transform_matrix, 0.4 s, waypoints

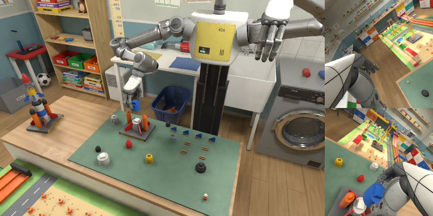R 569 -300 204, 0 0 -100, 97 -25 -1, 45, tips 13 19 134, 26 81 135, 7 80 135, -11 47 60. L 631 237 596, 0 0 -100, -100 0 0, 104, tips 9 10 133, 25 -112 135, 7 -113 135, -11 -113 131. Base. Camera 1328 198 830, -74 -32 -59, -39 92 -1
right matrix: 0.249 0.969 -0.005 0.569 0.969 -0.249 0.003 -0.300 0.002 -0.006 -1.000 0.204; gripper: 0.045; thumb: 0.013 0.019 0.134; index: 0.026 0.081 0.135; middle: 0.007 0.080 0.135; ring: -0.011 0.047 0.060
left matrix: -0.001 -1.000 -0.002 0.631 -1.000 0.001 0.000 0.237 0.000 0.002 -1.000 0.596; gripper: 0.104; thumb: 0.009 0.010 0.133; index: 0.025 -0.112 0.135; middle: 0.007 -0.113 0.135; ring: -0.011 -0.113 0.131
base: 0.000 0.000 0.000

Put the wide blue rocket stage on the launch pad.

right matrix: 0.266 0.964 0.002 0.566 0.964 -0.266 0.000 -0.299 0.001 0.002 -1.000 0.135; gripper: 0.030; thumb: 0.012 0.031 0.132; index: 0.025 0.075 0.134; middle: 0.006 0.074 0.133
left matrix: -0.001 -1.000 -0.001 0.631 -1.000 0.001 0.000 0.237 0.000 0.001 -1.000 0.595
